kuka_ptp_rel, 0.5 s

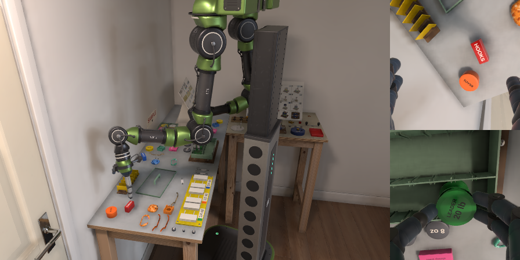R joints -44 -19 104 -35 -104 -65, 282 -113 66, 0 0 -100, -27 96 0, 41, tips 0 -29 145, 12 29 147, -12 29 147. L joints 42 -1 102 -20 -107 -75, 370 467 143, 30 -16 -94, -82 45 -34, 126, tips 0 75 145, 12 -74 147, -12 -74 147. Torso joints 832. Base. Camera -384 1289 893, 40 -81 -42, -90 -44 -1

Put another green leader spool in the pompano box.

R: PTP_REL {A1 0.67, A2 0.36, A3 -4.32, A4 0.75, A5 4.11, A6 2.06}
R: GRIP(26.6)
R: SET_thumb({thumb_x 0.0, thumb_y -4.2, thumb_z 1.4})
R: SET_index({index_x 0.0, index_y 2.9, index_z 1.0})
R: SET_middle({middle_x 0.0, middle_y 1.9, middle_z 0.1})
